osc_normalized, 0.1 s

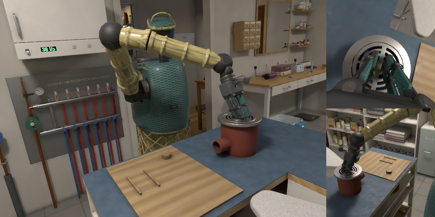R 727 102 165, 41 12 -91, 26 -96 -1, 23. Camera 1431 -457 465, -92 29 -28, 32 94 -8

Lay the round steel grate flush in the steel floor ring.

[-0.008, -0.003, 0.050, 0.000, 0.000, 0.000, 0.50]
